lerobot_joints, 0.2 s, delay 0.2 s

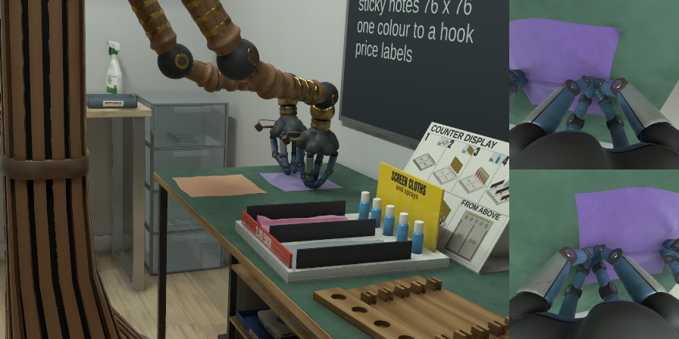R joints -9 33 -29 49 24 -74 -16, 698 66 22, 0 18 -98, 71 69 13, 0, tips 0 -11 180, 11 -3 182, -1 7 182, -13 0 180. L joints -3 23 13 63 5 -86 -55, 698 247 20, 0 -18 -98, -71 69 -13, 0, tips 0 9 179, 11 1 182, -2 -10 182, -13 -3 179. Torso joints 598. Base. Camera -241 -1868 548, 35 91 -23, 94 -35 4
{"right_j1.pos": -8.9, "right_j2.pos": 32.7, "right_j3.pos": -29.0, "right_j4.pos": 49.5, "right_j5.pos": 24.3, "right_j6.pos": -73.8, "right_j7.pos": -16.1, "right_grip.pos": 0, "right_thumb_x.pos": 0.0, "right_thumb_y.pos": -11.3, "right_thumb_z.pos": 180.0, "right_index_x.pos": 11.1, "right_index_y.pos": -3.0, "right_index_z.pos": 181.7, "right_middle_x.pos": -1.5, "right_middle_y.pos": 7.1, "right_middle_z.pos": 182.3, "right_ring_x.pos": -12.6, "right_ring_y.pos": 0.1, "right_ring_z.pos": 180.4, "left_j1.pos": -3.1, "left_j2.pos": 22.8, "left_j3.pos": 13.4, "left_j4.pos": 62.7, "left_j5.pos": 5.3, "left_j6.pos": -86.3, "left_j7.pos": -54.6, "left_grip.pos": 0, "left_thumb_x.pos": 0.0, "left_thumb_y.pos": 9.2, "left_thumb_z.pos": 179.2, "left_index_x.pos": 11.0, "left_index_y.pos": 1.3, "left_index_z.pos": 181.8, "left_middle_x.pos": -1.7, "left_middle_y.pos": -9.9, "left_middle_z.pos": 181.9, "left_ring_x.pos": -12.8, "left_ring_y.pos": -2.6, "left_ring_z.pos": 179.3, "t1.pos": 598.0, "forward.pos": 0.0, "left.pos": 0.0, "turn_left.pos": 0.0}

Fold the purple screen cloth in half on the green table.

{"right_j1.pos": -9.0, "right_j2.pos": 32.8, "right_j3.pos": -29.1, "right_j4.pos": 48.6, "right_j5.pos": 24.4, "right_j6.pos": -73.1, "right_j7.pos": -16.2, "right_grip.pos": 0, "right_thumb_x.pos": 0.0, "right_thumb_y.pos": 12.4, "right_thumb_z.pos": 165.1, "right_index_x.pos": -24.7, "right_index_y.pos": 0.2, "right_index_z.pos": 155.2, "right_middle_x.pos": -0.2, "right_middle_y.pos": -30.6, "right_middle_z.pos": 157.9, "right_ring_x.pos": 21.2, "right_ring_y.pos": 0.4, "right_ring_z.pos": 157.6, "left_j1.pos": -3.3, "left_j2.pos": 22.7, "left_j3.pos": 14.0, "left_j4.pos": 62.2, "left_j5.pos": 5.0, "left_j6.pos": -85.7, "left_j7.pos": -54.9, "left_grip.pos": 0, "left_thumb_x.pos": 0.0, "left_thumb_y.pos": -12.5, "left_thumb_z.pos": 165.6, "left_index_x.pos": -23.1, "left_index_y.pos": -0.3, "left_index_z.pos": 156.5, "left_middle_x.pos": -0.3, "left_middle_y.pos": 24.5, "left_middle_z.pos": 156.5, "left_ring_x.pos": 19.5, "left_ring_y.pos": -0.1, "left_ring_z.pos": 157.6, "t1.pos": 606.4, "forward.pos": 0.0, "left.pos": 0.1, "turn_left.pos": 0.0}
